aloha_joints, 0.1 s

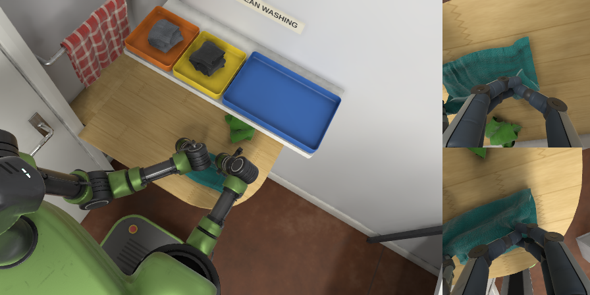R joints 1 2 99 39 -88 99, 511 -158 84, 11 -1 -99, -16 -99 -1, 0, tips 0 0 139, 12 7 145, -12 1 143. L joints -40 12 86 -43 -106 -73, 486 -5 85, 14 0 -99, 28 96 4, 0, tips 0 4 140, 12 0 142, -12 -10 145. Torso joints 708. Base. Camera 118 -215 1284, 37 9 -93, 50 -86 11
[-0.694, 0.209, 1.509, -0.756, -1.854, -1.278, 0.00, 0.000, 0.004, 0.140, 0.012, 0.000, 0.142, -0.012, -0.010, 0.145, 0.013, 0.031, 1.736, 0.686, -1.540, 1.734, 0.00, 0.000, 0.000, 0.139, 0.012, 0.007, 0.145, -0.012, 0.001, 0.143, 0.708, 0.000, 0.000, 0.000]

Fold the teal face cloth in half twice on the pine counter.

[-0.705, 0.193, 1.496, -0.725, -1.875, -1.254, 0.00, 0.000, -0.014, 0.129, 0.012, 0.010, 0.135, -0.012, 0.010, 0.135, 0.016, 0.004, 1.728, 0.691, -1.543, 1.734, 0.00, 0.000, 0.016, 0.130, 0.012, -0.012, 0.134, -0.012, -0.013, 0.135, 0.708, 0.000, 0.000, 0.000]
